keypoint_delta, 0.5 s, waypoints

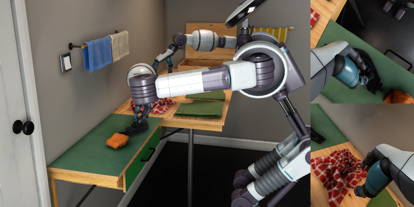R 42 510 2197, 1 100 0, -99 1 -16, 60, tips 21 17 153, 30 98 154, 6 98 154. L -107 638 1723, -48 66 -58, -42 -75 -52, 20, tips 22 -38 153, 30 -78 155, 6 -79 155. Base. Camera 1491, -1 31 95, 100 2 0

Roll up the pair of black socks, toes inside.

R499500499496501500505501502t500500500i500500500m500500500 L496481495509519511507509509t500500500i500500500m500500500 B500500500
